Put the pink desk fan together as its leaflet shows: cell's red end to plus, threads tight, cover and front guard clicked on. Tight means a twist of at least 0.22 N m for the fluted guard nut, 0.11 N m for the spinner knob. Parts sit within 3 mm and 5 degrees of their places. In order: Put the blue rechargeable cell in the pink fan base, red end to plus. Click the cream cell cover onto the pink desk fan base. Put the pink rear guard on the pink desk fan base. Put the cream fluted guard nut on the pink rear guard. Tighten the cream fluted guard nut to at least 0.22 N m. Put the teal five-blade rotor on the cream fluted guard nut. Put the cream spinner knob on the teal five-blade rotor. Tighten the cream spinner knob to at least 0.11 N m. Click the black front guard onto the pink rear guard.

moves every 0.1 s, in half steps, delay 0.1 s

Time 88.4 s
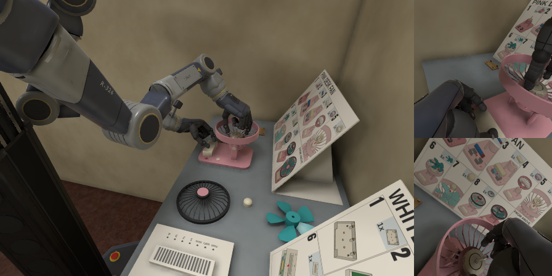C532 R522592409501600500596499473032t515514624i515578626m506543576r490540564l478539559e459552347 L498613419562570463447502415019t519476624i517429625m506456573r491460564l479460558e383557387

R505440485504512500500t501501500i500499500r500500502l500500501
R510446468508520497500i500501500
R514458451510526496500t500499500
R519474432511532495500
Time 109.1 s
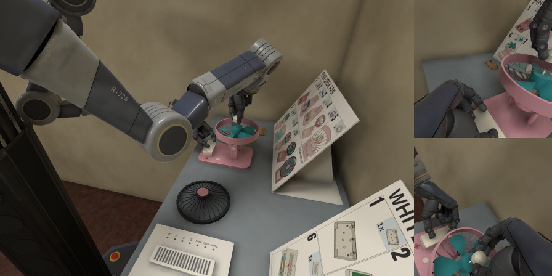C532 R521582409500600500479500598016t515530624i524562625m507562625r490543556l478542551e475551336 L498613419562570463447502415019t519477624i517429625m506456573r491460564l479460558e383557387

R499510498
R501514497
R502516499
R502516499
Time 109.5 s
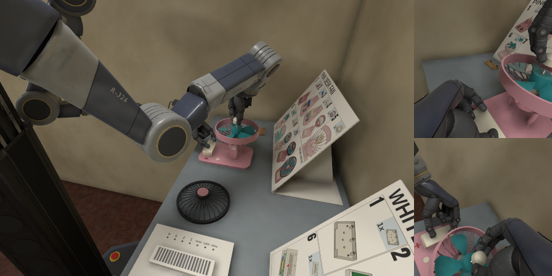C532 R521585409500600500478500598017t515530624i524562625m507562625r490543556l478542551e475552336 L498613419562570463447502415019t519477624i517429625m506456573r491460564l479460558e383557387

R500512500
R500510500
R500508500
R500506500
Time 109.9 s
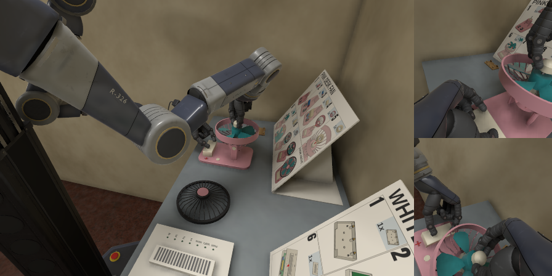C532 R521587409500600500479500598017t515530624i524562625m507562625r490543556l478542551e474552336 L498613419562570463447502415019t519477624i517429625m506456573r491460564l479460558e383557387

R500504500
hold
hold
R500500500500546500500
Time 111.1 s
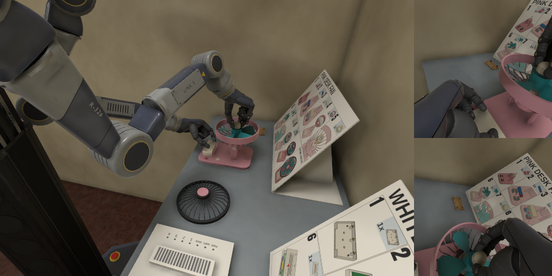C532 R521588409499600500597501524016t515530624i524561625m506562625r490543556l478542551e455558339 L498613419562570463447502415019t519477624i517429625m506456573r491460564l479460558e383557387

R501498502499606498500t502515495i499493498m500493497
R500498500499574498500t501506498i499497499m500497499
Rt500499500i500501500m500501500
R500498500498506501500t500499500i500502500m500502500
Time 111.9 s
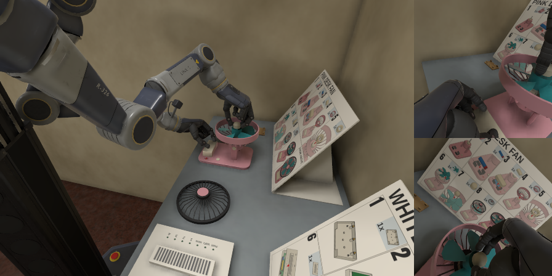C532 R521588410499600500600501501027t515525624i524567625m506568625r490543557l478541551e455556344 L498613419562570463447502415020t519477624i517429625m506456573r491460564l479460558e383557387

R500500496500392500500t500499500r500498507l501498506
R501500497500392500500r500499504l500499503
R503498501502394499500r500500504l500500503e540508454
R501500502503394501500r500500502l500500502
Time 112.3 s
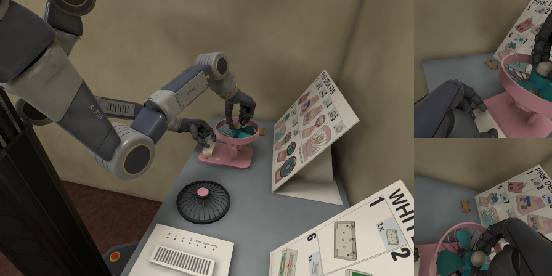C532 R521588410500600499568500573030t515524624i524569625m506569625r490541563l478540557e459560332 L498613419562570463447502415019t519477624i517429625m506456573r491460564l479460558e383557387

R499502498501394502500t500501500i500499500m500499500r500499503l501499503
R500500500501394502500t500509500i500491500m500495500
R502500499501392502500t500510500i500490500m500495500
R500498500501420502500t500505500i500495500m500494500
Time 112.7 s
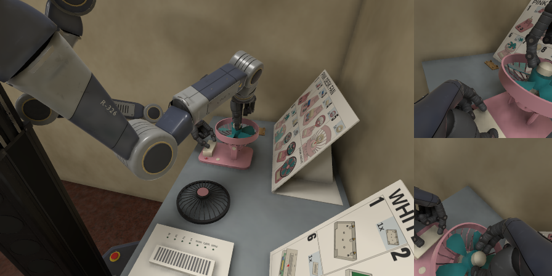C532 R521588409501600499495501600020t515529625i524563626m506565626r490540566l479539559e472555333 L498613419562570463447502415019t519477624i517429625m506456573r491460564l479460558e383557387

R500496500503464501500t500498500m500494500
R500498500501490502500t500506498i499496499m500498499
Rt500514496i499493498m500497498r500500498l500501498
Rt501520494i498490497m499495497r500500497l501500497
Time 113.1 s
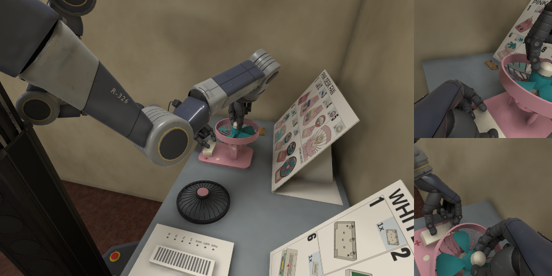C532 R521588409500600500478500598018t516529625i524563626m506562625r490540565l479539559e476552334 L498613419562570463447502415020t519477624i517429625m506456573r491460564l479460558e383557387

Rm499494497r500500497l501500497
Ri498489496r500500497l501501497
R500498500500512500500r500500497l501500498
R500498500500550500500i498489497r500500497l500500498
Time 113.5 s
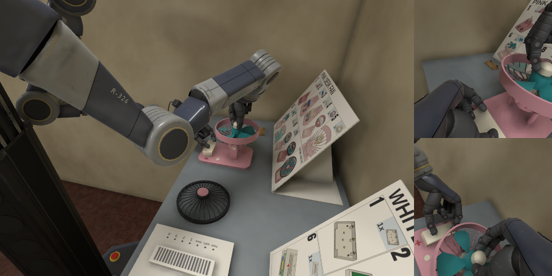C532 R521588409500600500482500598016t515531624i524562626m506561625r490540561l479540555e475553334 L498613419561570463447502415020t519477624i517429625m506456573r491460564l479460558e383557387

R498498501500588500500r500500497l500500498
R498498501499604498500
R501498502499606498500r500501498l500501498
R501498502500606500500e444514516
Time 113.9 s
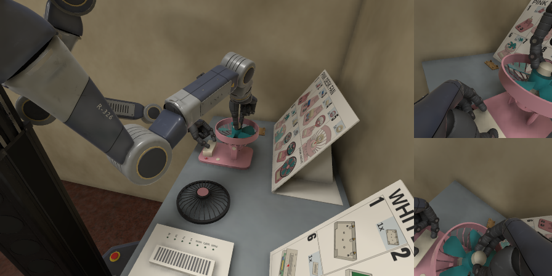C532 R521588409500600499551501586016t513531624i524562626m506561624r490540558l479540553e463560330 L498613419562570463447502415019t519477624i517429625m506456573r491460564l479460558e383557387

R501498502500604500500
R501500502499606498500t504518494r500501499l500501499
R501500502499610498500
R500498500497610499500
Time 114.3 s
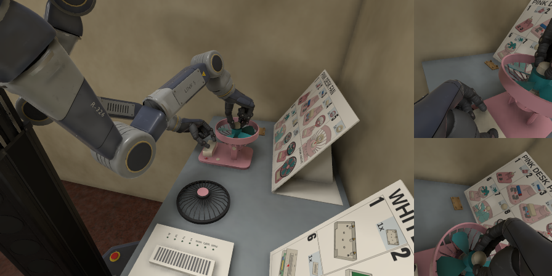C532 R521588409499600501597501522016t513530624i524561626m506561624r490541557l478541551e456558338 L498613419562570463447502415019t519477624i517429625m506456573r491460564l479460558e383557387

R501498502497604499500t504515496i499492498m500496499r499501499
R503498501497568499500t501506499i499497499m500498500r499500500
R502498499497526499500t500499500i500501500m500501500r500499500
Rt501498500i500503500m500502500
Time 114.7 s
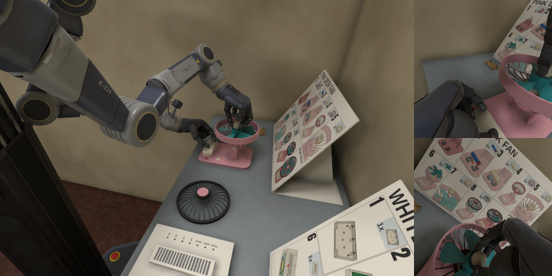C532 R521588409500600500596500472018t512528625i524562626m506562625r490541557l478541551e458551349 L498613419562570463447502415019t519477624i517429625m506456573r491460564l479460558e383557387

R500500500498496501500t501498500i500504500m500503500r501500500
R500500500498458501500t501497500i500505500m500504500
R499502498498416501500t502496500i500506500m500505500r500500503l500499501
R498502497500396500500t502497500r499499504l500498505
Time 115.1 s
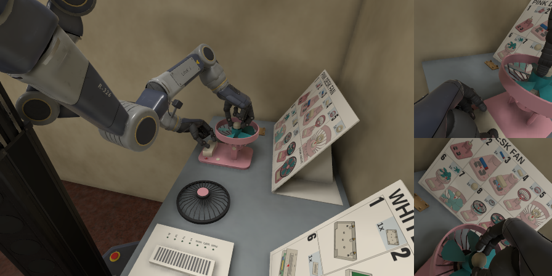C532 R521588410500600499600500503027t513525625i524567626m506567625r491541557l478541551e457556343 L498613419562570463447502415020t519477624i517429625m506456573r491460564l479460558e383557387

R499500498501390502500t501499500r499501505l501498505
R500500500501392502500t501501500r500500505l500499502
R500500500502394499500r500500504l501499503e531508459
R500500500502394499500r500499503
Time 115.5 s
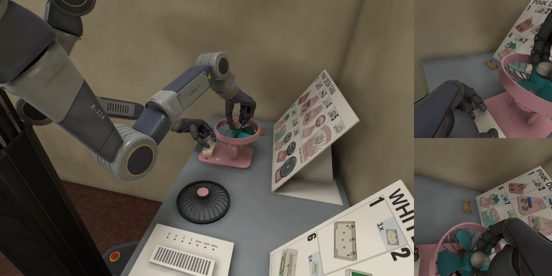C532 R521588410500600499567500574030t515524625i524570626m506569625r490541564l479539556e460560331 L498613419562570463447502415019t519477624i517429625m506456573r491460564l479460558e383557387

R501502497501394502500t500503500i500496500m501499501r500500502l500500503
R500500500501394502500t500506500i500493500m501496501
R500500500501392502500t500506500i500493500m500495500r500500501
R500498500501422502500t500506500i500493500m500494500
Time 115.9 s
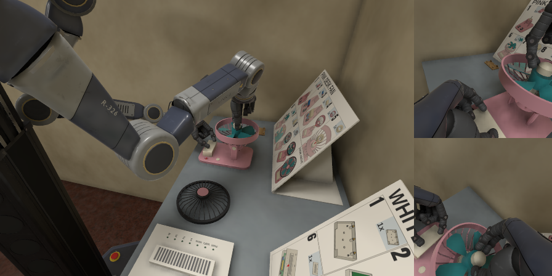C532 R521588409501600499493501600021t515528625i524564626m506565626r490541566l478539559e473555332 L498613419562570463447502415019t519477624i517429625m506456573r491460564l479460558e383557387

R500498500501468502500t500502499i499497499m500498499
R499498498501492502500t500508497i499495498m500497498r500500499
Rt501515495i498493497m500495497r500500497l501501497
R500498500t500513496i499494498
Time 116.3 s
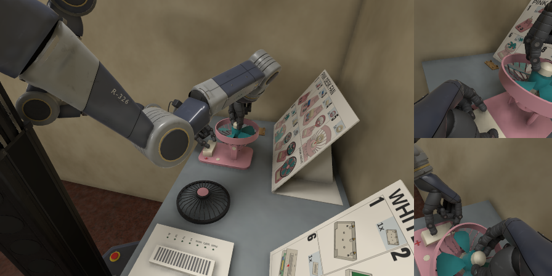C532 R521588409500600500478500598017t516530624i524562626m506563625r490540565l479539558e476552334 L498613419562570463447502415020t519477624i517429625m506456573r491460564l479460558e383557387

R500498500500502500500t500512497i499493498r500500497
R500498500500534500500r500500497l500500498
R498498501498578501500m500496499r500500497l500500498
R500498500500602500500r500500497l500501498
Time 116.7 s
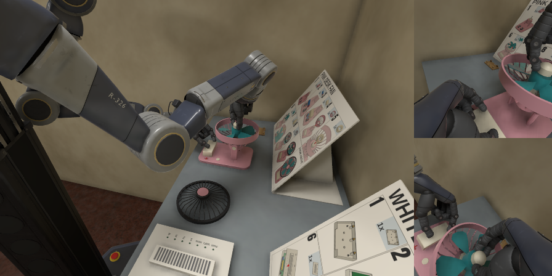C532 R521588409500600500506500600017t514530624i524562625m506562625r490540561l479540555e470556331 L498613419561570463447502415020t519477624i517429625m506456573r491460564l479460558e383557387

R500500500499604498500t502514496m499495498r500500497l501501498
R501498502499604498500t503516495i498492497m499494497l500501498e443516510
R501498502500606500500t503517495m500493497r500501497l500501498e445506529
R500498500500606500500m500494498
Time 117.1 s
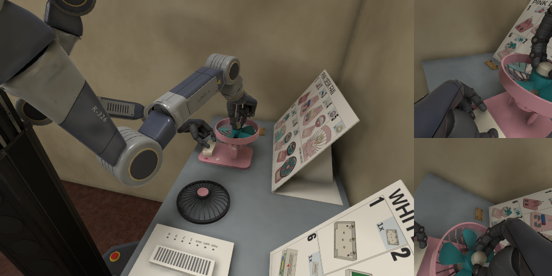C532 R521588409500600500576501565016t514530624i524561625m506562624r490541558l479541552e458561332 L498613419562570463447502415019t519477624i517429625m506456573r491460564l479460558e383557387

R500498500500608500500l500501498
R501498502499610498500r499501499
R503498501497610499500
R502498499497586499500t502509498i499496499m500497499
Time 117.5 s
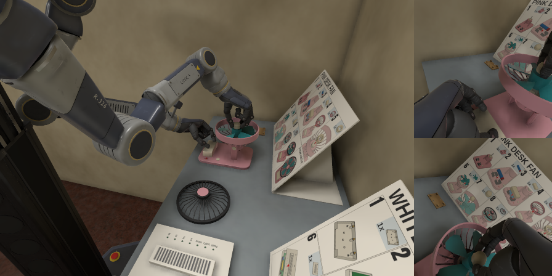C532 R521588409500600500599500490016t514530624i524561625m506562624r490542556l478542551e456554345 L498613419562570463447502415019t519477624i517429625m506456573r491460564l479460558e383557387

R502498499499542498500t501500500i500501500m500501500r501499501l500500501
Rt500499500i500502500m500502500
Rt501498500i500503500m500503500
R500500500499476503500t501498500i500504500m500504500
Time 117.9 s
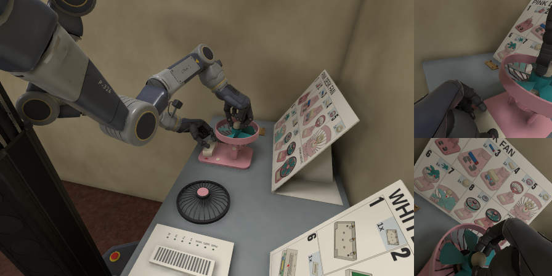C532 R521588409501600500596499472021t513527625i524563625m506564625r491541557l478542551e457551349 L498613419562570463447502415019t519477624i517429625m506456573r491460564l479460558e383557387

R500502500499432503500t501497499i500505500m500504500r500500502l501499502
R499502498498400501500i500504500m500503500r499500504l500499503
R498500497500390500500t501498500m500502500r499499503l501498505
R499500498500392500500r499501504l500499503
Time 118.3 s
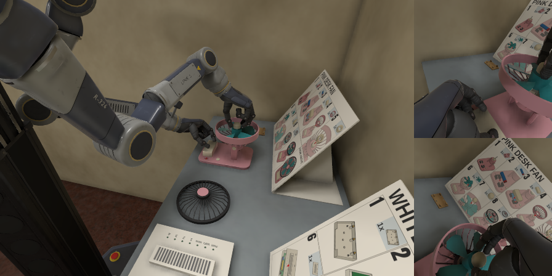C532 R521588410500600500594500535029t514524624i524568625m506568625r490541560l478541555e456559337 L498613419562570463447502415019t519477624i517429625m506456573r491460564l479460558e383557387

R500500500500394500500i500501500r500500504
R500500500501394502500r500501503l500500502e544500465
R500502500501394502500m501501501r500500502
R501502497501394502500t500507500i500494500m501495501r500499502l501499503
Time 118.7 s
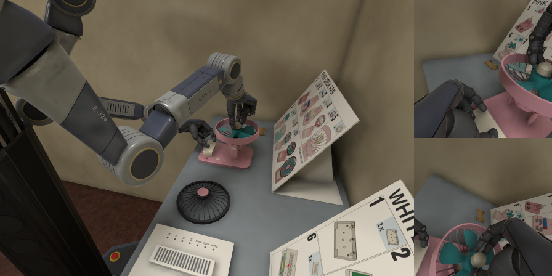C532 R521588409501600499540501592030t515524624i524569625m506569625r490541564l478540558e464559330 L498613419562570463447502415019t519477624i517429625m506456573r491460564l479460558e383557387

R500500500501392502500t500502500i500499500m501500500
R500500500501408502500t500508499i499497500m500497499r500499500l501500500
R500498500501450502500t499500500i500495500m500494500r500500501l500500501
R499498498501484502500t500499500i500496500m500496500
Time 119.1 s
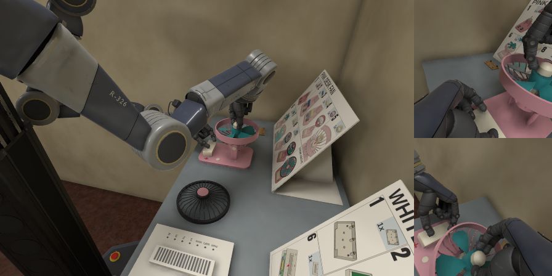C532 R521588409501600500480501598021t515528624i523565625m507565625r490540566l479539559e476552333 L498613419561570463447502415020t519477624i517429625m506456573r491460564l479460558e383557387

Rt500499500i500495500m500495500
Rt500505499i500498499m499499499r500500499l500500499
Rt501512497i499495498m499496498r500500497l500500497
R499500498501504502500t502518495i499493497m499493497l501500497
R500500500500538500500i499492498m500493497r500500497l501501497
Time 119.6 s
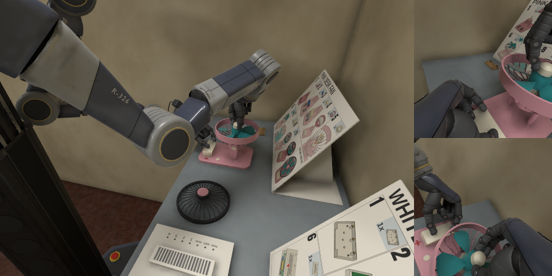C532 R521588409500600500479500598018t515529624i524563625m506562625r490540565l478539558e476552333 L498613419562570463447502415020t519477624i517429625m506456573r491460564l479460558e383557387

R498500501500580500500m500493497r500500497
R498498501500602500500i498492498r500500497l500500498
R498500501500606500500r500500497l500500498
R498498501499606498500r500500497l500500498e439516512
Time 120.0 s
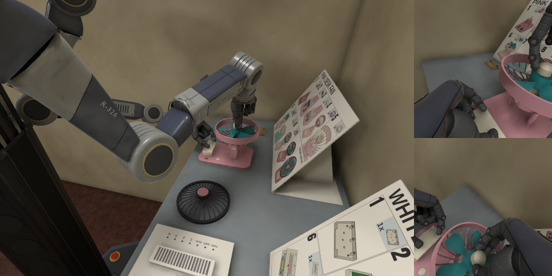C532 R521588409500600500537501593016t514530624i524562625m506561624r490540561l479540555e464560329 L498613419561570463447502415019t519477624i517429625m506456573r491460564l479460558e383557387

R498498501499604498500e445504532
R499500503499606498500r500501497l500501498
R501500502499610498500
R501500502499610498500
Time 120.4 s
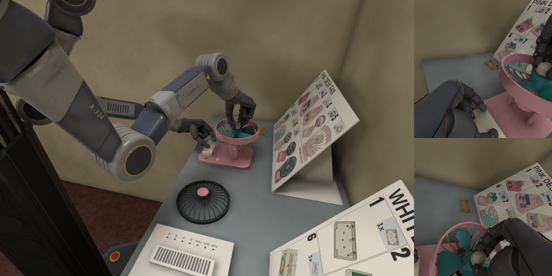C532 R521588409499600500592501538016t514530624i523562625m506561624r490540558l478541553e456559338 L498613419562570463447502415019t519477624i517429625m506456573r491460564l479460558e383557387

R501500502499610498500m500494498r500501499l500501499
R501498502499582498500t501507498i500497499m500497499
R501498502499538498500t501500500i500501500m500501500r500500501l500500501
Rt501499500i500502500m500502500r500499501l500499501
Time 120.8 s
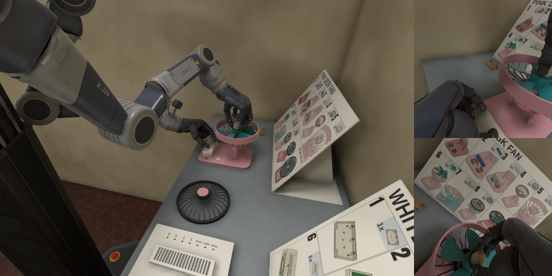C532 R521588409500600500596500473017t513529624i524562625m506561625r490541557l478542552e457551349 L498613419562570463447502415019t520477624i517429625m506456573r491460564l479460558e383557387

Rt501498500i500503500m500503500
R500500500498470501500t501497500i500504500m500503500
R500500500498426501500t501497500i500504500m500503500
R499502498501400502500i500504500m500503500
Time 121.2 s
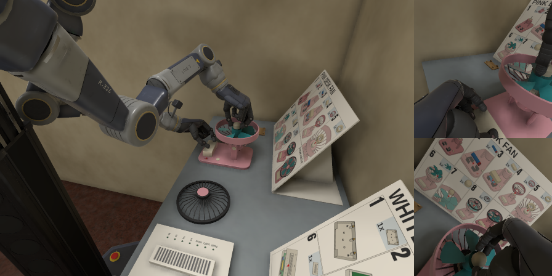C532 R521588410500600499599500488024t514526624i523566625m506565625r490540558l478541553e456555344 L498613419562570463447502415020t520477624i517429625m506456573r491460564l479460558e383557387

R501500497501392502500t501499500m500503500r500500502l500500502
R501500497500390500500m500503500r500501505
R500498500502392499500l501499505e531512452
R500500500502396499500r500500503e551500461
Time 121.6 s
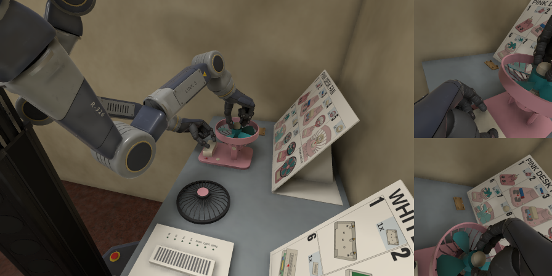C532 R521588409500600499577501563029t515524624i523569625m506569625r490541561l478541554e459560332 L498613419562570463447502415019t520477624i517429625m506456573r491460564l479460558e383557387

R500502500501396502500r500500502l501499503
R500500500501394502500t500507500i500493500m500493500r500499503l500499502
R500498500501392502500t500502500i500499500m500499500
R502498499501412502500t501507498i500497499m500497499r500500501
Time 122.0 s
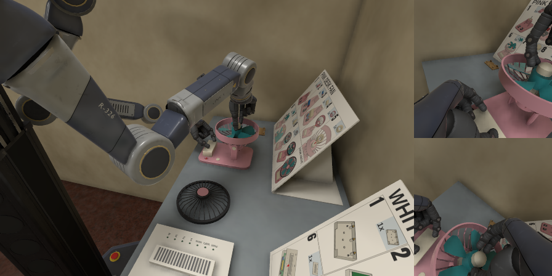C532 R521588409501600499509501600023t515527624i524566625m506566625r491540565l479539559e472555331 L498613419562570463447502415019t519477624i517429625m506456573r491460564l479460558e383557387

R502498499501454502500t501512497i499496499m500496498r500500497l501501498
R499500498501486502500t501516496i499493499m500493498
R498498501l501501497
Rt501515496i499493498m500495499r499500497l500500498
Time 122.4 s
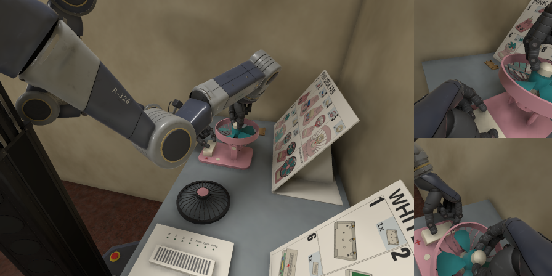C532 R521588409501600500478500598018t515531624i523564625m506563624r491540563l479540557e477552332 L498613419561570463447502415020t519477624i517429625m506456573r491460564l479460558e383557387

R498498501500522500500i499492498m500494499l500500498
R498500501500564500500m500495498r500500497l500500498
R498500501500596500500r500501497l500501498
R498500501500606500500l500501498
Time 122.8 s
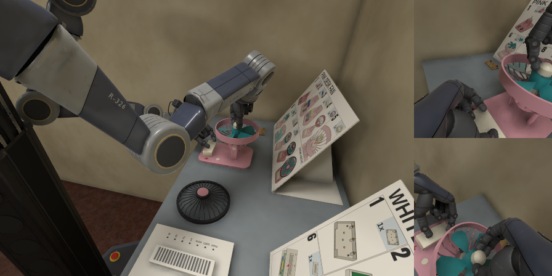C532 R521588409500600500509500600017t515531624i523563625m506562624r490540560l479540554e469558329 L498613419561570463447502415020t519477624i517429625m506456573r491460564l479460558e383557387

R499500503500608500500e435522510
R499500503500606500500t503515495r500501498l500501498e436510533
R501500502499606498500
R501500502499608498500
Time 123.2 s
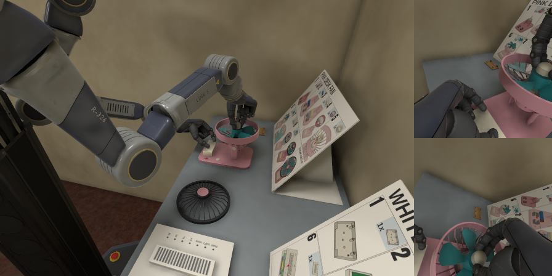C532 R521588409499600500578501563017t514531624i523563625m506563624r490541557l478541552e457560334 L498613419562570463447502415019t520477624i517429625m506456573r491460564l479460558e383557387

R501500502499612498500t504516495r500501499
R503500501499612498500
R503498501499598498500t502510497i499496499m500497499
R503498501499556498500t500503500i500499500m500499500
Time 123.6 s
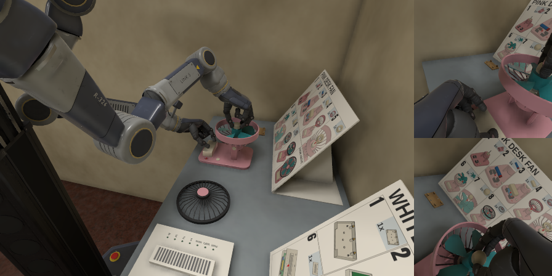C532 R521589409500600500599500487017t514531624i523563625m506562624r490542556l478542551e457553347 L498613419562570463447502415019t520477624i517429625m506456573r491460564l479460558e383557387

R503498501t500499500i500501500m500501500r500499500
R503498501500504500500t501498500i500503500m500503500
R502500499500488500500t501498500i500504500m500504500
R500500500500446500500t501498500
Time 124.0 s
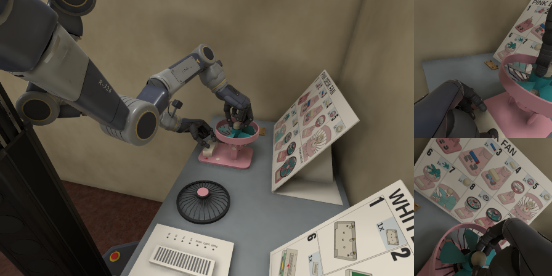C532 R521588410500600500596500473023t514527624i523565625m506565624r490541556l478542551e457552348 L498613419562570463447502415020t520477624i517429625m506456573r491460564l479460558e383557387

R499502498498408501500i500502500
R501500497500392500500r500500501l500500501
R501500497500390500500t500499500i500501500m500501500r500499504l500500503
R500500500502394499500t501499500i500501500m500502501l501498505
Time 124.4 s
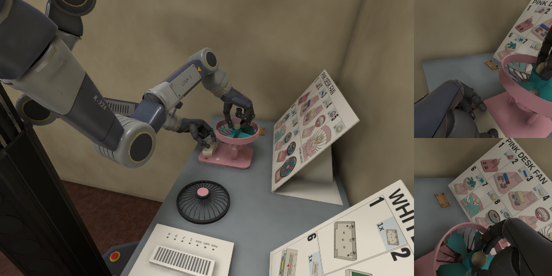C532 R521588409500600499592501539026t514526624i523568625m506567624r490541557l478542552e457560335 L498613419562570463447502415020t519477624i517429625m506456573r491460564l479460558e383557387

R501498502503394501500t501499500i500501500r500499506l500499503e545504458
R500500500501394502500
R501502497501396502500t500504500i500496500m500496500r500500505l501499504
R500500500501394502500i500491500m500495500
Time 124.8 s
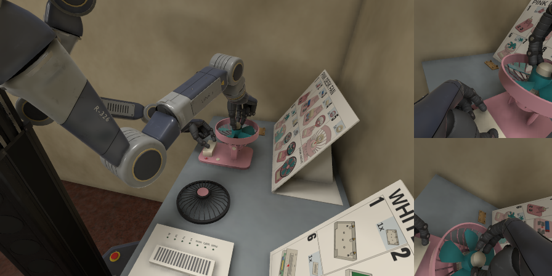C532 R521589409500600499536501593028t515525624i523569625m506569625r490540563l478540556e467559330 L498613419562570463447502415019t519477624i517429625m506456573r491460564l479460558e383557387

R500498500501398502500t500504500i500495500m500495500
R500498500501436502500t500499500i500495500m500495500
R500498500501478502500t500501500i500499500m500498500
R499498498501496502500t500507499i500496499m500498499l500500499
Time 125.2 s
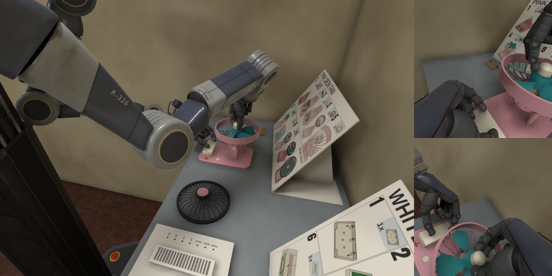C532 R521588410501600500479500598020t515527624i524562626m506562625r491540566l479539559e476552333 L498613419561570463447502415020t519477624i517429625m506456573r491460564l479460558e383557387

Rt501514497i499494498m500496498r500500497l500500497
Rt502517495i499491497m500494497
Rr500500497l501500497
Rt502517495i498489497m499492497r500500497
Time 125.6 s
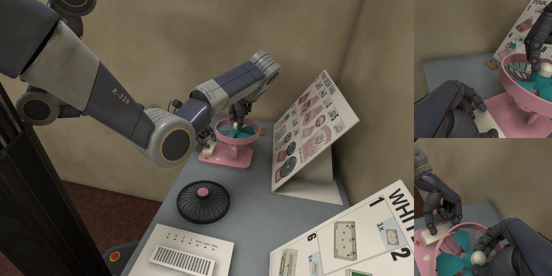C532 R521588409500600500479500598016t515530624i524562626m506561625r491540563l479539556e477552333 L498613419561570463447502415020t519477624i517429625m506456573r491460564l479460558e383557387

R497498499l500500498
Rr499500497l500500498
Rl500500498
Rr500501497l500501498
hold
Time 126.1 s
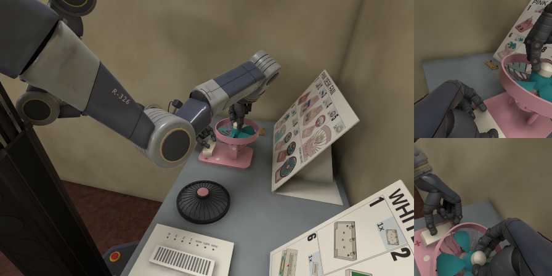C532 R521588409500600500479500598016t515530624i524562626m506561625r490540558l479540553e476552333 L498613419561570463447502415020t519477624i517429625m506456573r491460564l479460558e383557387

hold
R499498498499546498500m500494498r500501498l500501499
R499500498499592498500
R497500499500606500500
R498500501500604500500i498489496m500493497r499502499l500501499
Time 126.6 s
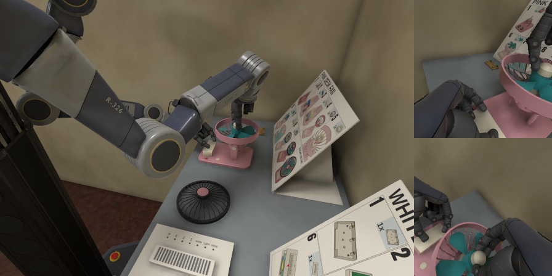C532 R521588409500600500522500597016t514530624i524562626m506561625r490541556l478541552e467559329 L498613419561570463447502415020t519477624i517429625m506456573r491460564l479460558e383557387

R498498501500604500500e441514518
R498500501500606500500e442502539
R498500501499606498500
R498500501497608499500
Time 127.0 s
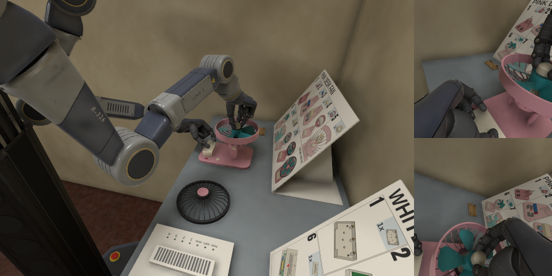C532 R521588409499600500585500553016t514530624i524561626m506561625r490543556l478542551e456560335 L498613419561570463447502415020t519477624i517429625m506456573r491460564l479460558e383557387

R500500500497610499500
R500498500497608499500t504515496i499491497m500495498
R500498500499574498500t502506498i499496499m500498499
Rt500499500i500501500m500501500
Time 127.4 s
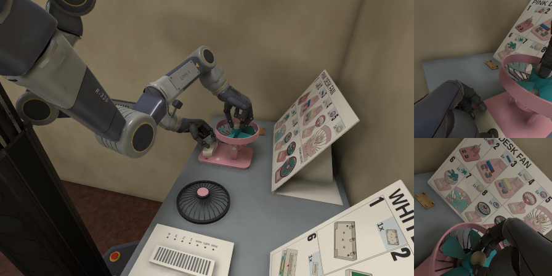C532 R521588409500600500597500477016t514530624i524561626m506561625r490543556l478542551e457552348 L498613419562570463447502415020t520477624i517429625m506456573r491460564l479460558e383557387

R500498500498506501500t500499500i500502500m500502500
R500498500498498501500t500498500i500503500m500503500
R500500500498462501500t500497500i500504500m500504500
R500502500498418501500t501495500i500506500m500506500r500498504l500498503
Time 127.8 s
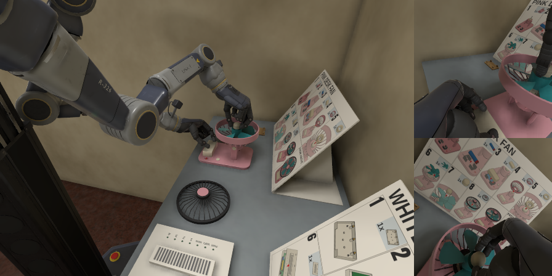C532 R521588410500600500597500476022t513527624i524564626m506564625r490543556l478542551e457553347 L498613419562570463447502415020t520477624i517429625m506456573r491460564l479460558e383557387

R499502498501396502500t501497500r500499504l500499503
R499500498501392502500t501499500r500498507l501498505
R499500498502392499500t501501500l501500503
R500500500502394499500r500500503l500500503e536510452
